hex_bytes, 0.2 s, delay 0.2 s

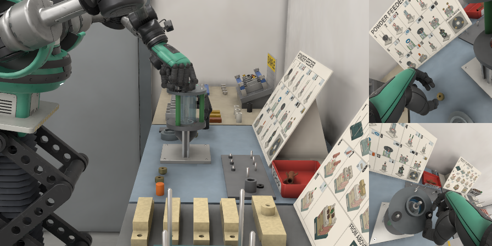R -16 283 1360, -1 100 0, 86 1 -51, 12, tips 17 28 107, 17 66 108, 6 44 70, -10 41 61, -22 40 55. L 36 416 1586, 1 100 1, -100 1 2, 28, tips 15 -25 124, 24 -68 125, 6 -68 125, -10 -40 66, -21 -39 60. Base. Camera 475, 0 26 97, 100 -1 0

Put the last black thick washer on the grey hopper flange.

8027FF694800800800E1E80180D8008008008008008008008017FC812800800800800800800800800800B5D800800800800800800800800800800800800800800800800800800
